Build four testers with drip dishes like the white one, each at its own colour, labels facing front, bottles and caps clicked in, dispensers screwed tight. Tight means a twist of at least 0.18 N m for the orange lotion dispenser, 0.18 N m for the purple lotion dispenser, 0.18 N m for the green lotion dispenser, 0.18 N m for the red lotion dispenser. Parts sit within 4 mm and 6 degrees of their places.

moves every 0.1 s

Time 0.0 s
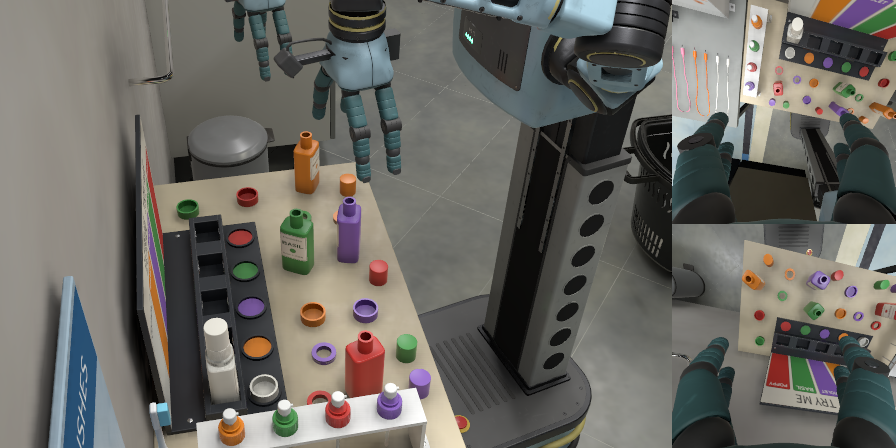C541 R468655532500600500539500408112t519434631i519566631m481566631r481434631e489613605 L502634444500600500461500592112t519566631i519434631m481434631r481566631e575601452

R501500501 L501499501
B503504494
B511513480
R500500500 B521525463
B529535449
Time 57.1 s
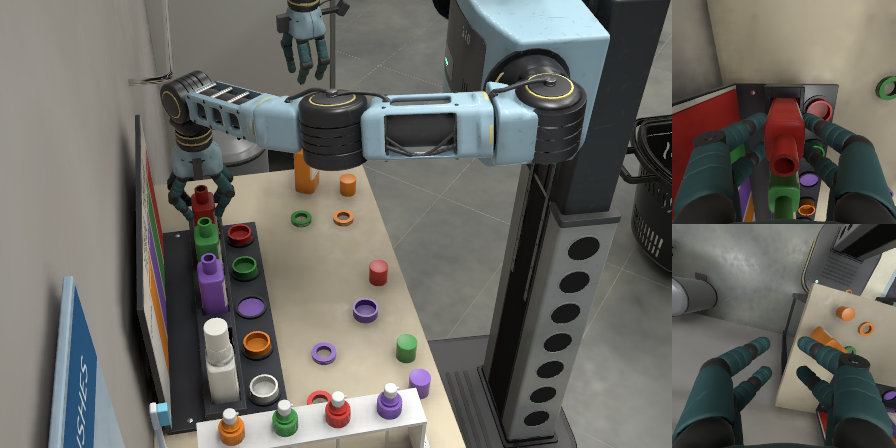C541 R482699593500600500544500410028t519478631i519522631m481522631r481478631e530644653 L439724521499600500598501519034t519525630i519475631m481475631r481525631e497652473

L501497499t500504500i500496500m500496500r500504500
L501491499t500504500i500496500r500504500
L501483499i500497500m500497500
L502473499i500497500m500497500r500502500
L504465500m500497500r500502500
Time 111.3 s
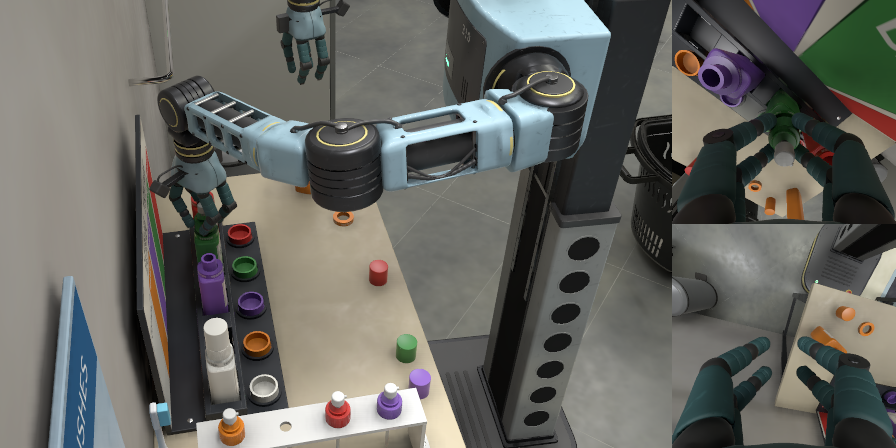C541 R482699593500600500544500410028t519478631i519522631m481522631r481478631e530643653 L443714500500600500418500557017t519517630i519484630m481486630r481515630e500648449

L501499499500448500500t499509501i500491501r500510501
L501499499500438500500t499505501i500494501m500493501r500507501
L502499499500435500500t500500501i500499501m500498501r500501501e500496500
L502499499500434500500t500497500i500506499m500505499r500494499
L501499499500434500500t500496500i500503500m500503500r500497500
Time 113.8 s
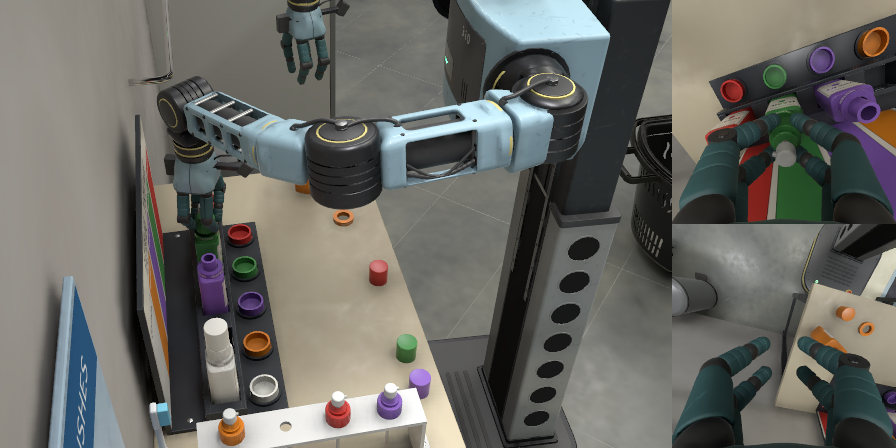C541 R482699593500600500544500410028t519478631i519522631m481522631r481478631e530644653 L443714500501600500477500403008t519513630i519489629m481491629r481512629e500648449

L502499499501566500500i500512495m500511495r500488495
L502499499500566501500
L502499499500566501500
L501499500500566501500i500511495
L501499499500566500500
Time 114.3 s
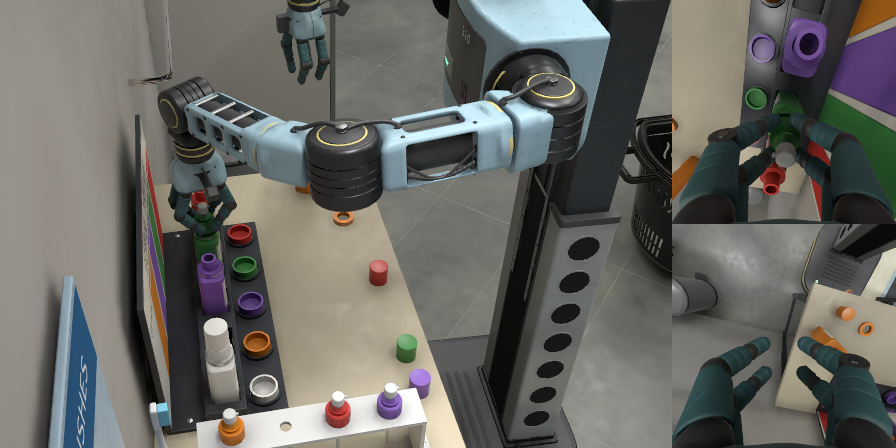C541 R482699593500600500544500410028t519478631i519522631m481522631r481478631e530644653 L443714500500600500404500471007t519513629i519489629m481492629r481511629e500648449

L501499499500566500500
L502499499501566500500
L502499499501563500500t499494498m500510495r500490496
L501499499501551500500t499498499i500506497m500504497r500495497
L501499500500534501500t499505501i500496501m500494501r500504501
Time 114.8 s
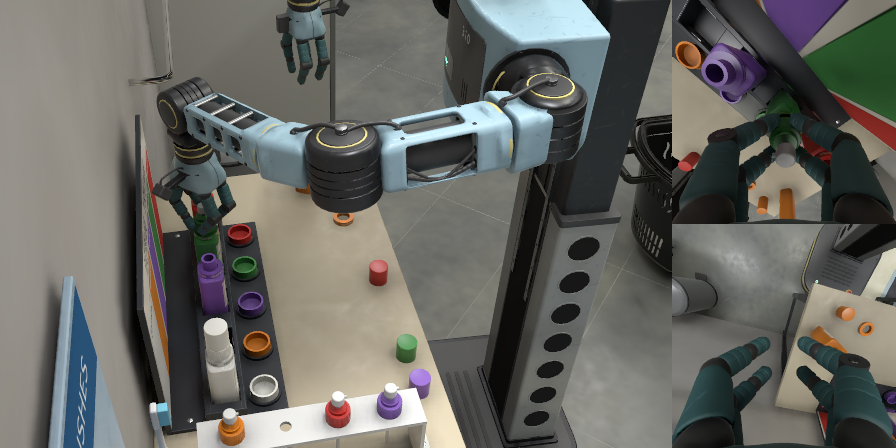C541 R482699593500600500544500410028t519478631i519522631m481522631r481478631e530644653 L443714499501600500420501560009t519513629i519489629m481491629r481512629e500649449

L501499500500511501500t499510502i500489502m500487502r500511502
L502498499500490500500t500510502i500488502m500486502r500511502
L502498499500466500500t500507501i500488501m500487501r500510501e499496502
Re498500499 L501499499500448500500t500502500i500494500m500494500r500504500
L501500499500438500500i500499500m500498500
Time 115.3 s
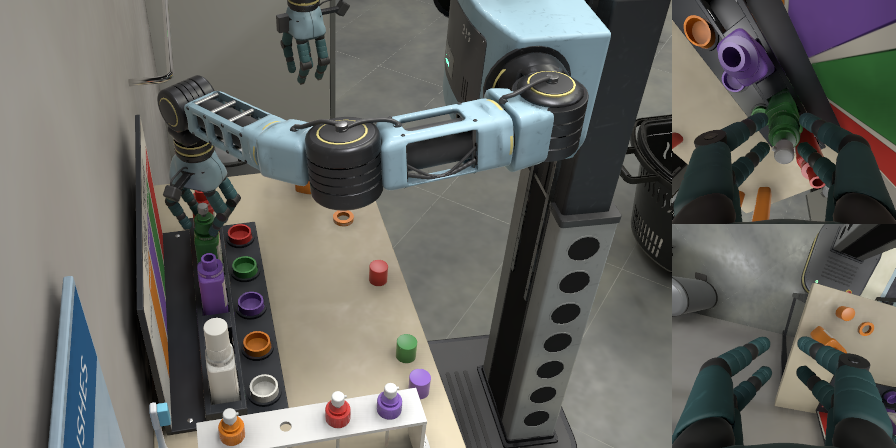C541 R482699593500600500544500410028t519478631i519522631m481522631r481478631e530643653 L443714500500600500406500535032t519524631i519476631m481476631r481523631e500648449

L501500499500435500500t500496500i500505500m500505500r500496500
L501499499500434500500t500496499i500505499m500506499r500495499e498497503
L501499499500434500500t500497500i500504500m500504500r500496500
L502500499500434500500t500496499i500505499m500505499r500495499
L502499499500434500500t500501500i500499500m500499500r500501500
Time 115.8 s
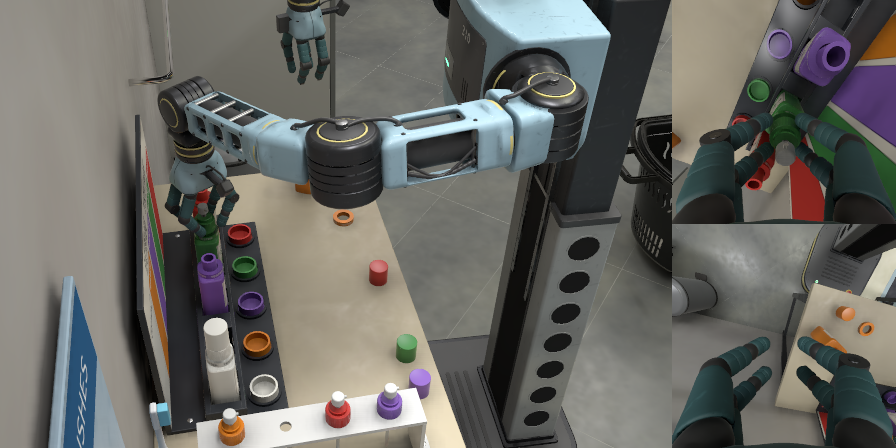C541 R482699593500600500544500410028t519478631i519522631m481522631r481478631e530644653 L443714500500600500429500429021t519518631i519482630m481482631r481518630e500647449

L501499499500434500500t500496499i500506498m500506498r500494498
L501499499500434500500t500501501i500499501m500499501r500501501
L501500499500434500500m500499501
L501500499500437500500t500497501i500502501m500502501r500498501
L501500499500449500500t500495500i500504500m500504500r500496500
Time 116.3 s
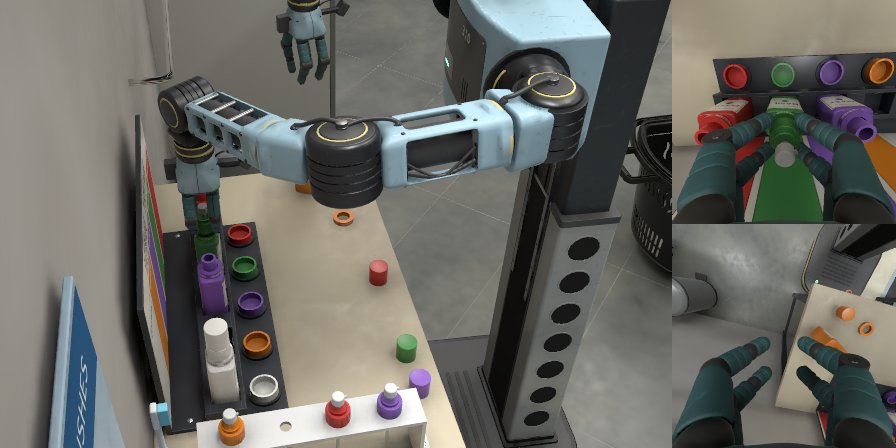C541 R482699593500600500544500410028t519478631i519522631m481522631r481478631e530644653 L443714500500600500523500403018t519517631i519483631m481483631r481517631e500647449

L502500499500466500500t500494500i500505500m500505500r500495500
L502500500500489500500t500494500i500505500m500505500r500496500
L502500500500511500500i500504500m500505500r500501500
L501500499501534500500t500497499i500503499m500504499r500497499
L501500499501552500500t500494497i500509496m500509496r500491496
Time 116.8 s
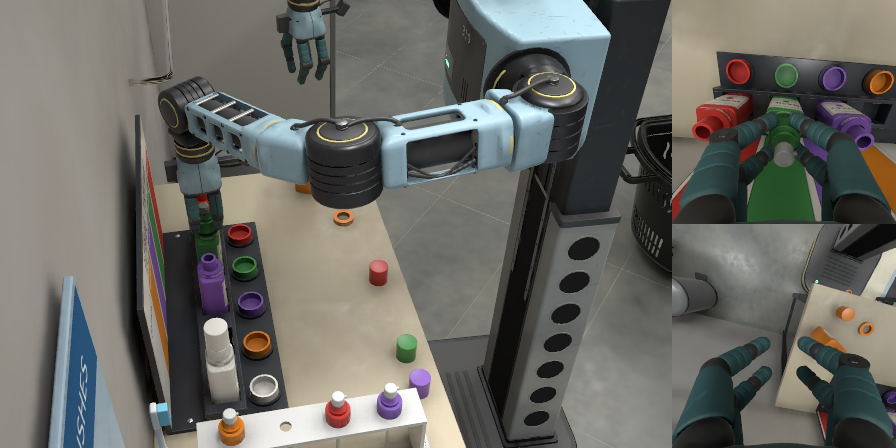C541 R482699593500600500544500410028t519478631i519522631m481522631r481478631e530644653 L443714500500600500525500403009t519512632i519487631m481487631r481514631e500647449

L501500499500562500500t500491495i500514493m500514493r500484493
L501499499500565500500t500490495i500514493m500514493
L502499500500566500500r500486494
L502499500501566500500
L502499500501566500500
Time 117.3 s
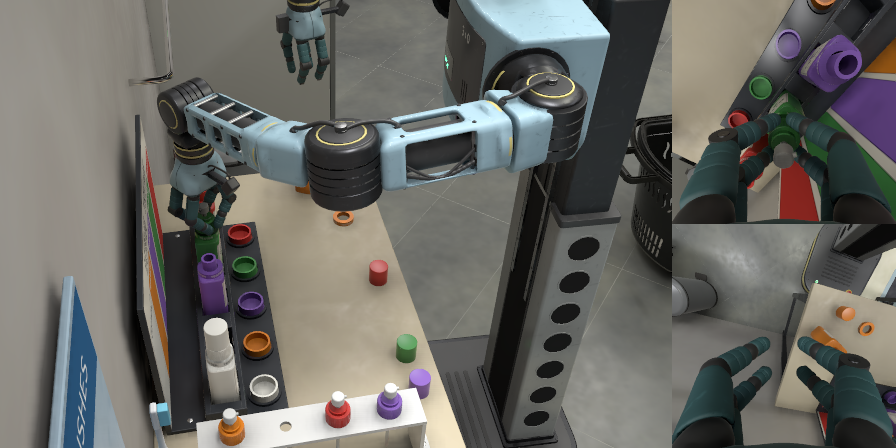C541 R482699593500600500544500410028t519478631i519522631m481522631r481478631e530644653 L443715500501600500424501435004t520509630i519489630m481489630r481511630e500648449

L501499499500566501500t499493497
L501499499500566501500
L501499499500566501500
L502499499500566500500
L502499499500564500500i500512495
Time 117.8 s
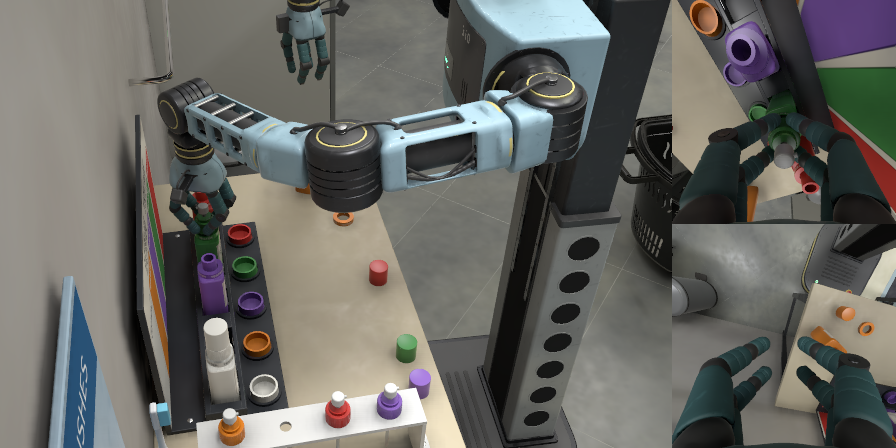C541 R482699593500600500544500410028t519478631i519522631m481522631r481478631e530644653 L443715500501600500405501532004t519509630i519489630m481489630r481511630e500649449

L502498499501551500500t499498499i500507497m500507497r500493497
L501498499501534500500t499507501i500496500m500496500r500503500
L501498499500511500500t499512501i500489501m500489501r500511501
L501498500500490500500t499512501i500488501m500488501r500511501
L502498500500466500500t500510501i500488502m500488501r500510501e499495502
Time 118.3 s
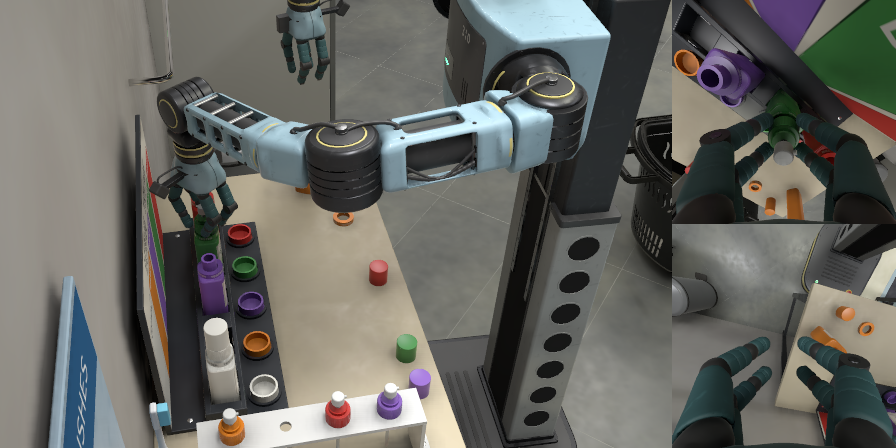C541 R482699593500600500544500410028t519478631i519522631m481522631r481478631e530644653 L443714500501600500418501557026t518522631i519480631m481480631r481521631e500649449

L501499499500448500500t500504500i500494500m500495500r500504500
L501500498500438500500t500501500i500498500
L501500499500435500500t500495500i500505500m500505500r500496500
L502500499500434500500t500496499i500506499m500505499r500495499
L502499499499434500500t500496500i500504500m500504500r500497500
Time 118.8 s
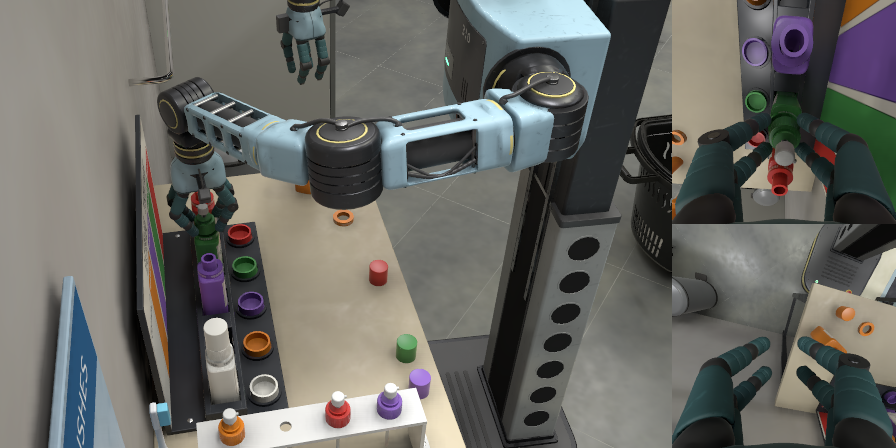C541 R482699593500600500544500410028t519478631i519522631m481522631r481478631e530643653 L443714500500600501407501464024t519520631i519480631m481480631r481520631e500648449

L501499499499434500500t500497499i500504499m500504499r500496499
L501499500500434500500t500493498i500509497m500510497r500490497
L501500500500434500500t500498500i500503500m500503500r500498500
L502500499500434500500t500502501i500498501m500498501r500502501
L502499499500434500500i500495502r500505502
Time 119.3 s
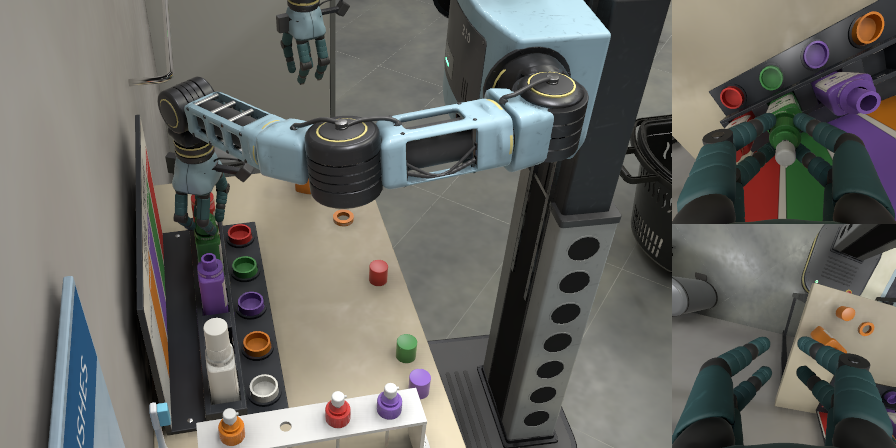C541 R482699593500600500544500410028t519478631i519522631m481522631r481478631e530643653 L443714500500600500474500403017t519517630i519484630m481485630r481516630e500647449

L501499499500437500500t500497501i500502501m500502501r500498501
L501499499500449500500
L501500499500465500500t500495500
L502500499500481500500t500494500i500505500m500505500r500495500
Lt500499500i500505500m500501500
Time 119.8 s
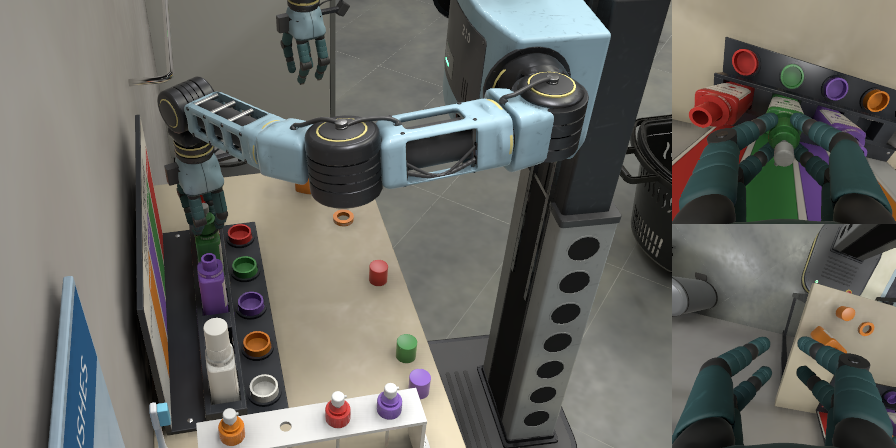C541 R482699593500600500544500410028t519478631i519522631m481522631r481478631e530643653 L443714500500600500545500411011t519513632i519487631m481486631r481513631e500647449

Lt500496498i500505498m500506497r500495498
Lt500492496i500510495m500512495r500490495
Lt500489495i500515493m500517493r500485493
L501499499501502500500
L501499499501508500500i500513494m500514494r500487494
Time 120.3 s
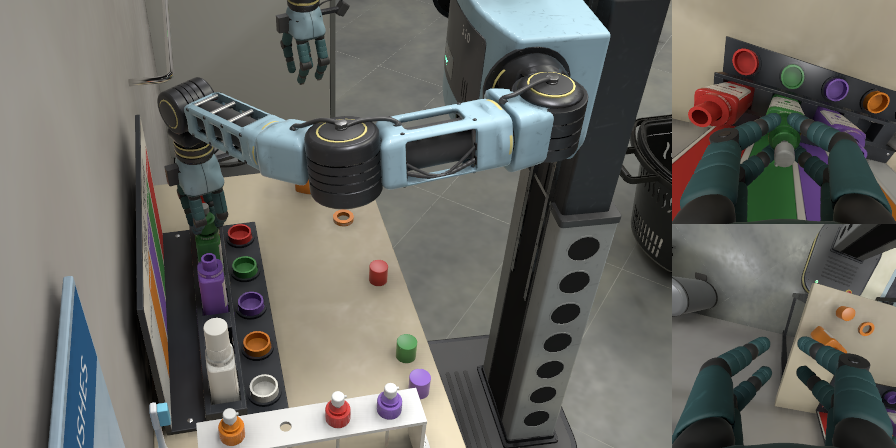C541 R482699593500600500544500410028t519478631i519522631m481522631r481478631e530643653 L443715500501600500544500410005t519511630i519490630m481490630r481511630e500647449

L501499499500518500500m500513494
L501499499500536500500
L502499500500552500500
L502499500501562500500
L502499500501565501500
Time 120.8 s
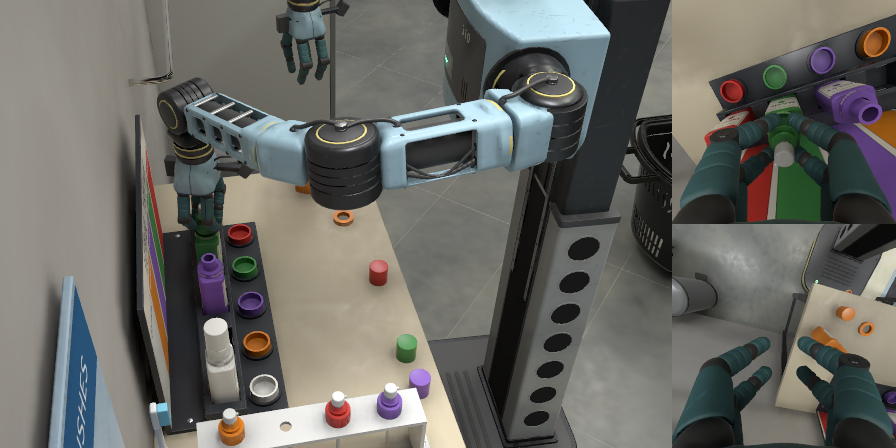C541 R482699593500600500544500410028t519478631i519522631m481522631r481478631e530643653 L443715500501600500477501403005t519510630i519490630m481490630r481511630e500648449

L501499499500566501500
L501499499500566501500
L501499499500566500500
L501499499500566500500
L502499499500566500500
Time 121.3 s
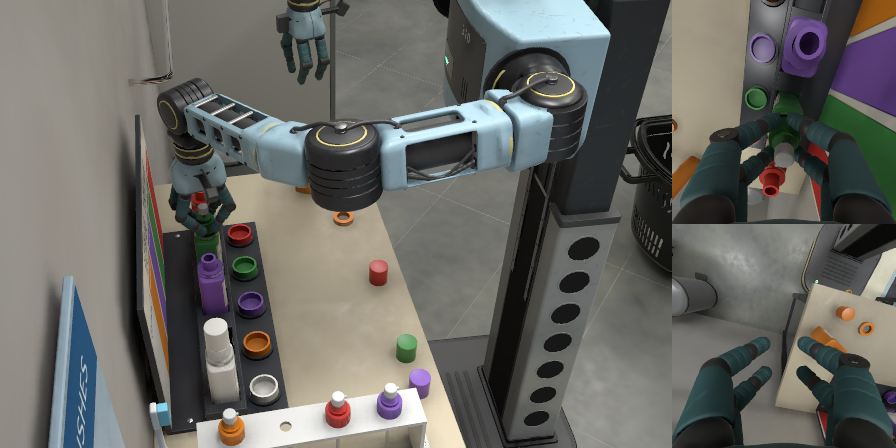C541 R482699593500600500544500410028t519478631i519522631m481522631r481478631e530643653 L443715500501600500404501471005t519510630i519490630m481490630r481511630e500649449

L502499499500566501500
L502499499501566500500
L501499500501563500500t499493497m500512494
L501499500500551500500t499498499i500506497m500507497r500493497
L501499500500534501500t499506501i500496500m500496500r500503500
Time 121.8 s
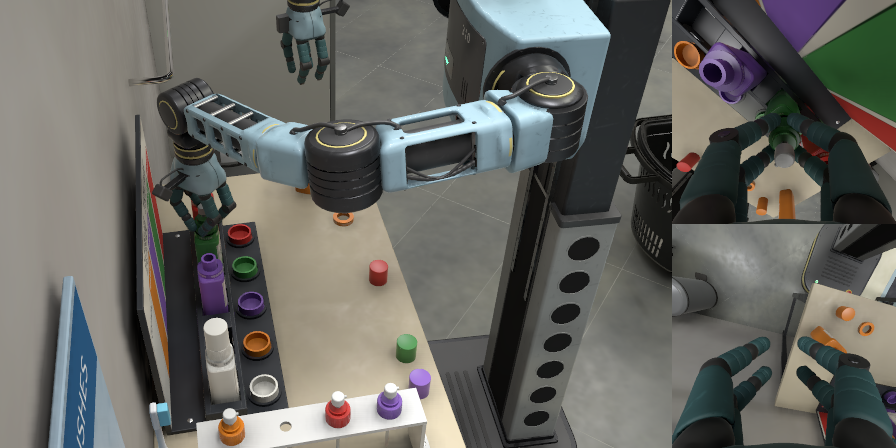C541 R482699593500600500544500410028t519478631i519522631m481522631r481478631e530643653 L443715500501600500420501560006t519511630i519489630m481489630r481512630e500649449

L502499499500511501500t499512501i500488501m500488501r500511501
L502499499501490500500t500512501i500487501m500488501r500511501
L501499499500466500500t500509501i500488501m500488501r500510501
L501499499500448500500t500503500i500495500m500495500r500504500e499497502
L501499499500438500500i500499500m500499500
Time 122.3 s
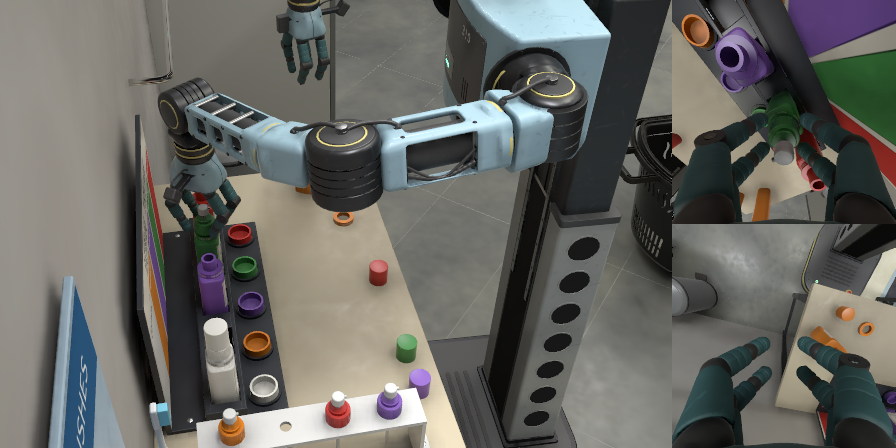C541 R482699593500600500544500410028t519478631i519522631m481522631r481478631e530643653 L443715500500600500403500525032t519524631i519476631m481476631r481523631e500649449

L501499499500435500500t500495500i500505500m500505500r500496500
L502499499500434500500
L502500499500434500500t500499500i500501500m500501500r500499500
L501500499500434500500t500496499i500506498m500507498r500493498
L501500499500434499500t500499500i500501500m500501500r500499500
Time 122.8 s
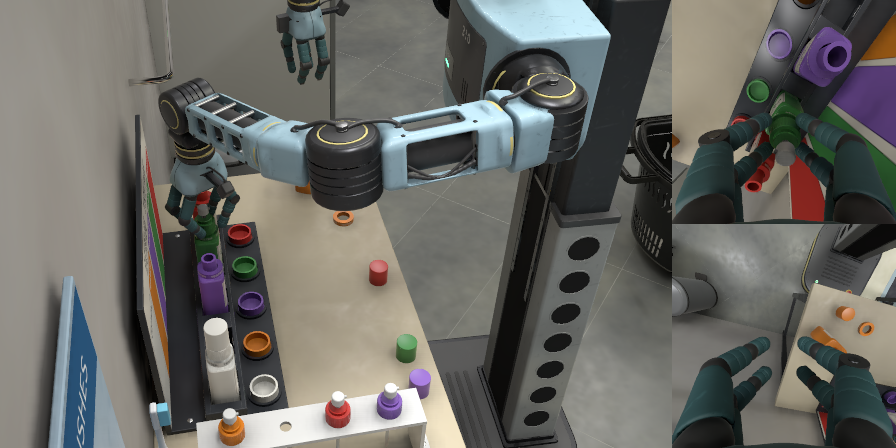C541 R482699593500600500544500410028t519478631i519522631m481522631r481478631e530644653 L443715500500600500429500429022t519519631i519481630m481482630r481518630e500648449

L501499499500434499500
L502499500500434500500
L501499500500434500500
L501499499500437500500t500495500i500504500m500505500r500496500
L501500499500449500500m500505500e500497501
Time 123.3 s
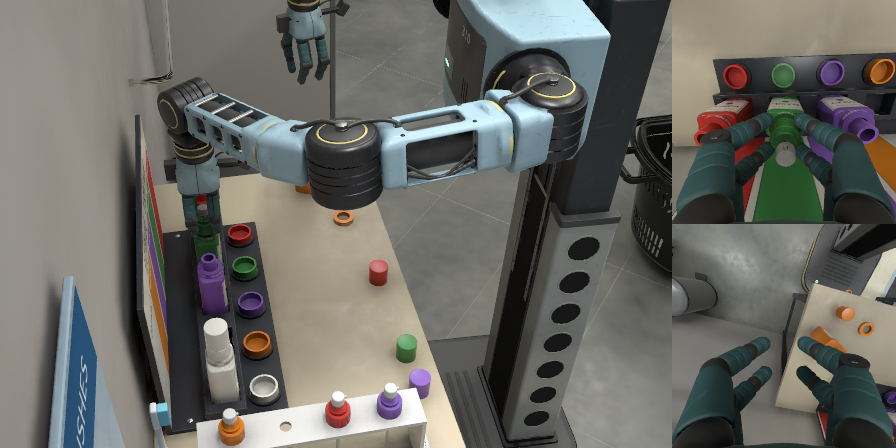C541 R482699593500600500544500410028t519478631i519522631m481522631r481478631e530644653 L443715500501600500523500403018t519516631i519482631m481483631r481517631e500648449

L502500499500466500500t500495500i500504500m500505500r500495500
L502500499500489500500t500495500i500504500m500505500r500495500
L501500499500511500500t500501500i500504500m500501500r500501500
L501500499500534500500t500501500i500504500r500502500
L501500499500552500500t500498499i500501499m500503499r500498499
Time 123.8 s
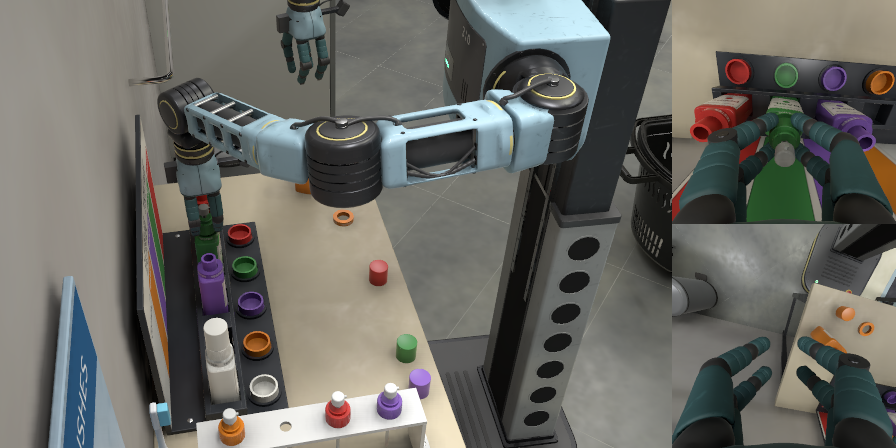C541 R482699593500600500544500410028t519478631i519522631m481522631r481478631e530644653 L443715500501600500517500401011t519515631i519487631m481486631r481516631e500647449

L501500499501562500500t500493498i500506498m500508497r500490497
L501500499501565500500t500489496i500512495m500514494r500484494
L502499499500566501500t500489496i500516493m500516493r500482493
L502499500500566501500
L502499500500566500500
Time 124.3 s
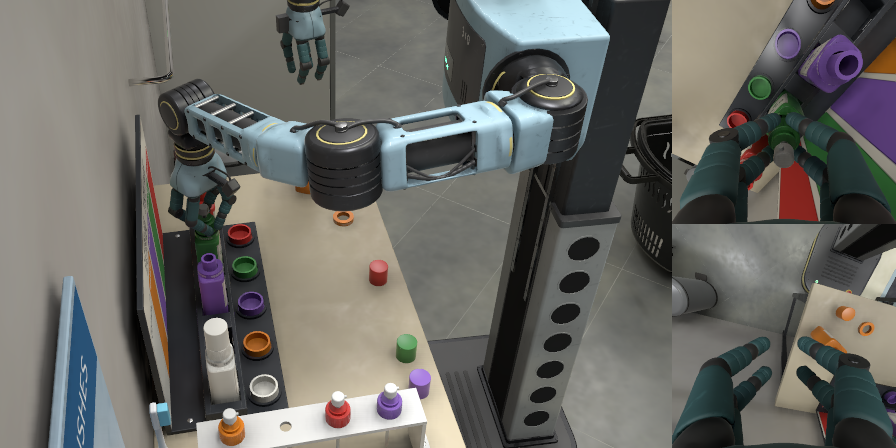C541 R482699593500600500544500410028t519478631i519522631m481522631r481478631e530644653 L443715500500600500424500435004t520509630i519489630m481490630r481511630e500648449

L501499500500566500500
L501499499501566500500
L501499499501566500500
L502499499501566501500
L502499500500564501500t499495498i500511496m500511496r500489496
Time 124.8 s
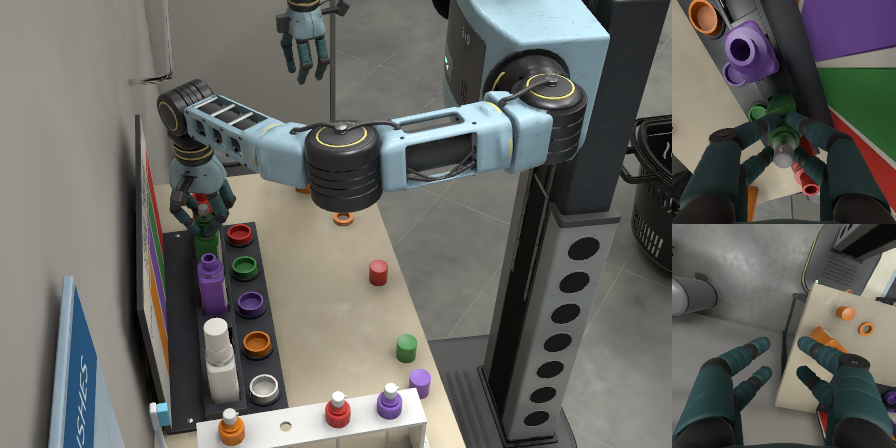C541 R482699593500600500544500410028t519478631i519522631m481522631r481478631e530644653 L443715500501600500405500532004t520509630i519489630m481490630r481511630e500649449

L502498499500551501500t500498500i500504499m500504499r500496499
L501498500500534500500t500501500i500499500m500499500r500501500
L501498499500511500500t500503500i500497500m500497500r500503500
L501498499500490500500t500505499i500495499m500495499r500504499
L502498499500466500500t499513500i500489500m500488500r500511500
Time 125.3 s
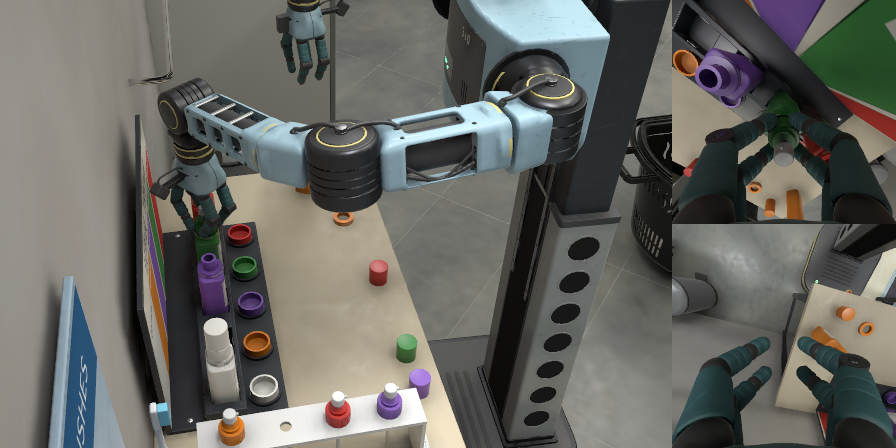C541 R482699593500600500544500410028t519478631i519522631m481522631r481478631e530644653 L443715500501600500418501557013t520514630i519485630m481486630r481515631e500649449

L502499499500448500500t499514500i500487500m500487500r500512500
L501500499500438500500t499508501i500491501m500491501r500507501e500498501
L501500499500435500500t499501501i500499500m500499500r500499500
L501499499500434500500t499494500i500508499m500508499r500491499
L501499500500434500500t500496500i500504500m500504500r500496500
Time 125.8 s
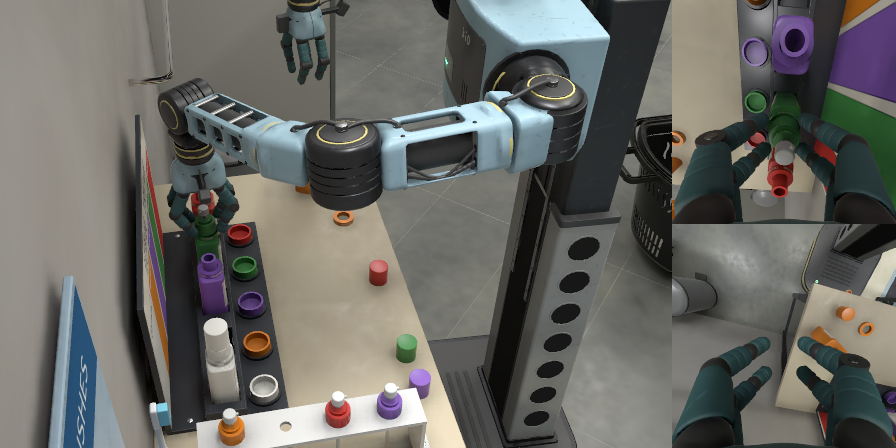C541 R482699593500600500544500410028t519478631i519522631m481522631r481478631e530644653 L443715500500600500407501464026t518521631i519479630m481480631r481519631e500648449

L501499499500434500500t500497500i500504500m500503500
L501500499500434500500t500496499i500504499m500505499r500495499
L502500499500434500500t500499500i500501500m500500501r500501500
L502500499500434500500r500501500
L501499499500434500500i500499501m500498501
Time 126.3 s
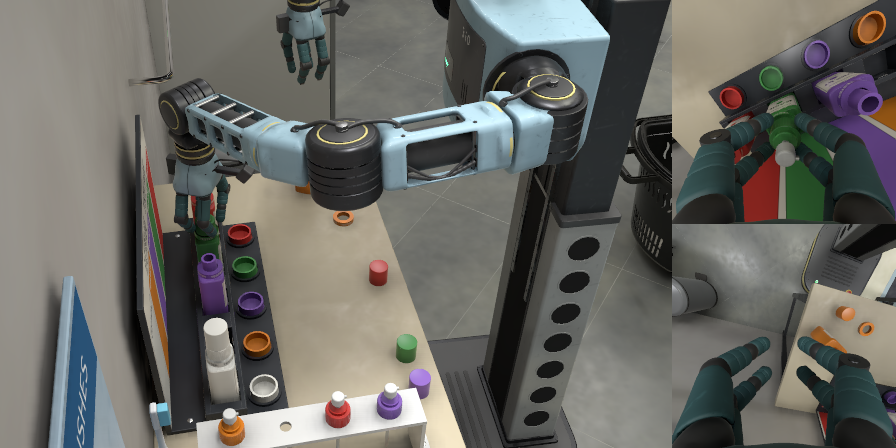C541 R482699593500600500544500410028t519478631i519522631m481522631r481478631e530644653 L443715500500600500484500401021t519518631i519481630m481481631r481518631e500648449

L501499499500437500500t500496500i500503501m500505500r500496500
L501499499500449500500
L502500499500465500500t500496500i500504500m500506499
L501500499500481500500t500496500i500505500m500505500r500496500
Lt500501500i500505500m500504500r500496500
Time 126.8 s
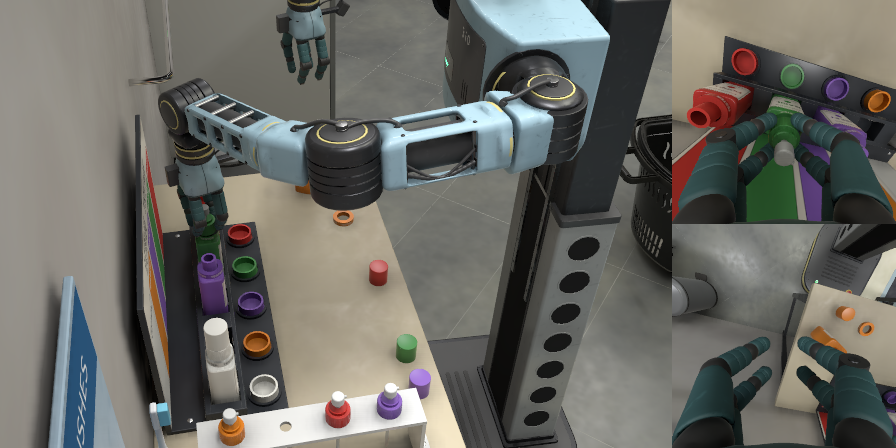C541 R482699593500600500544500410028t519478631i519522631m481522631r481478631e530644653 L443715500500600500544500410013t519514631i519485631m481487631r481514631e500648449

Lt500501500i500501500m500501500r500498500
Lt500496499i500505498m500506498r500495498
Lt500491497i500510495m500511495r500489495
L502500499500502500500
L502499499500508500500i500510496m500510496r500490496
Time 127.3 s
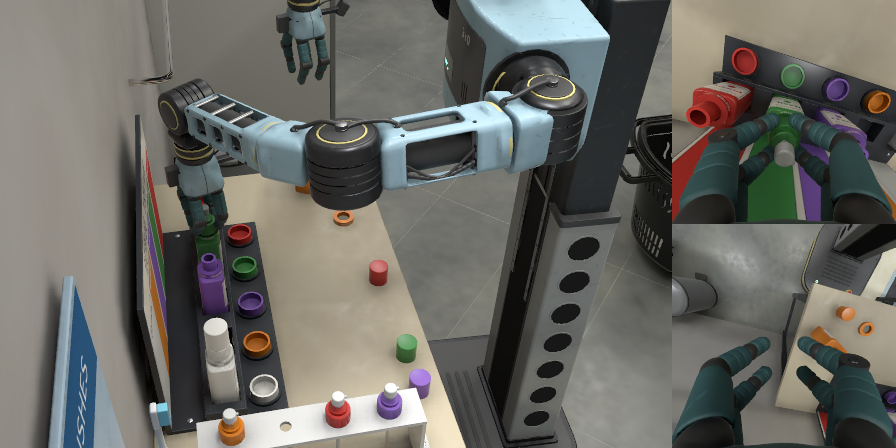C541 R482699593500600500544500410028t519478631i519522631m481522631r481478631e530644653 L443715500500600500544500410008t519512630i519488630m481490630r481512630e500648449

L502499499501518500500t500494498m500510496
L501499500501536500500i500510496r500490496e500498501
L501499500500552500500t500493498
L501499499500562500500t499493497i500512495m500512495r500488495
L502499499500565500500t499492497i500514495m500513494r500487495
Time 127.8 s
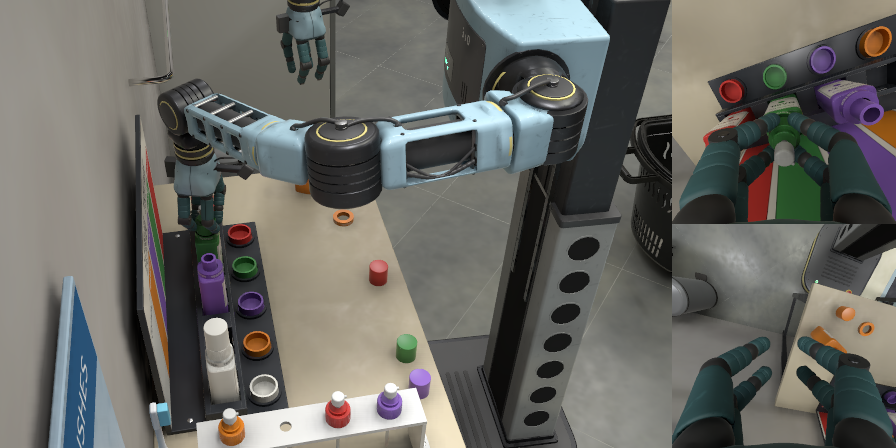C541 R482699593500600500544500410028t519478631i519522631m481522631r481478631e530644653 L443715500501600500477500403007t519511630i519488630m481491630r481511630e500648449

L502499499500566500500i500514494m500514493r500486494
L502499499500566501500i500514494
L501499499501566500500
L501499500501566500500
L501499500500566500500
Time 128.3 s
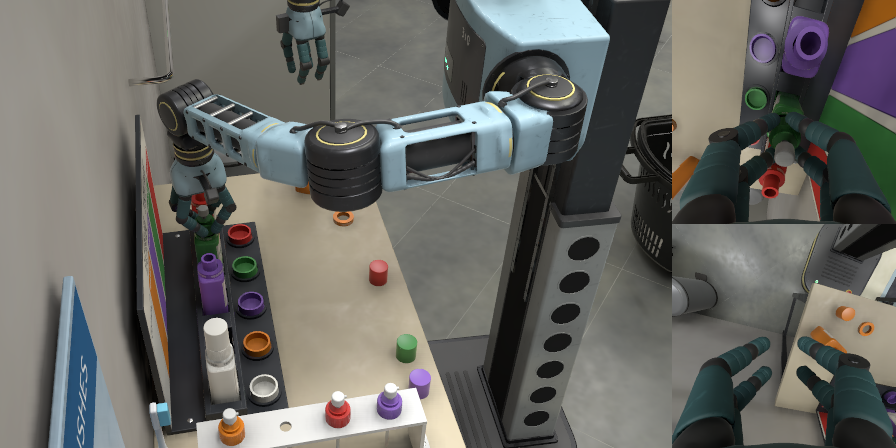C541 R482699593500600500544500410028t519478631i519522631m481522631r481478631e530644653 L443715500501600500404501470004t521508629i519488630m481495628r481510630e500649449

L501499499500500500500
L501499499i500515493m500507496
hold
hold
hold
L501498499500501501500
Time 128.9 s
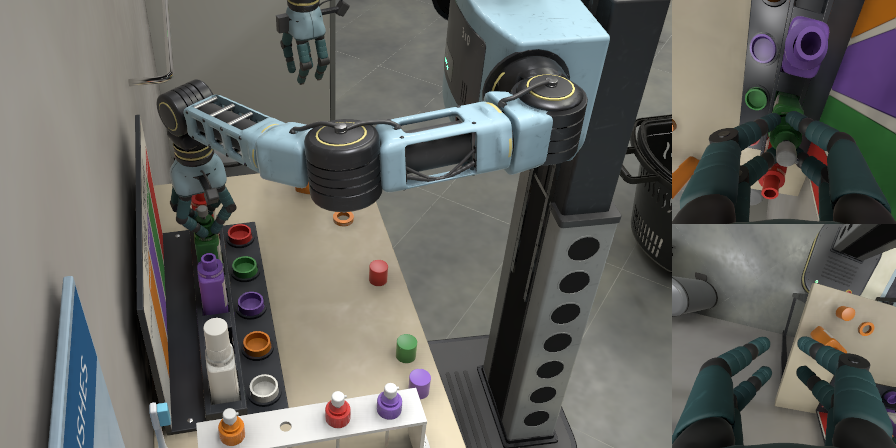C541 R482699593500600500544500410028t519478631i519522631m481522631r481478631e530644653 L443715500501600500408501461004t521509629i519489630m481495628r481508629e500649449

L501498499500508501500
L501497500501515501500
L502497500501520501500
L502497500501522501500
L501498499500523501500
